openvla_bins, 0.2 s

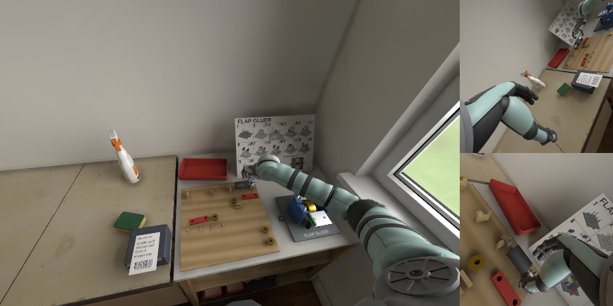R 78 126 768, -5 76 65, -35 -63 70, 48, tips 13 9 104, 18 69 105, 3 70 105. L -479 154 217, -4 75 66, -14 65 -75, 64, tips 13 -1 104, 17 -78 106, 3 -77 105. Base. Head -22 36. Camera 1397, 4 -75 -66

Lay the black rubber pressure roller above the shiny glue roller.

115 126 137 129 145 142 151 128 128 128 128 128 128 128 128 128 128 128 128 128 128 128 202 128 128 128 128 128 128 128 128 128 128 128 128 128 128
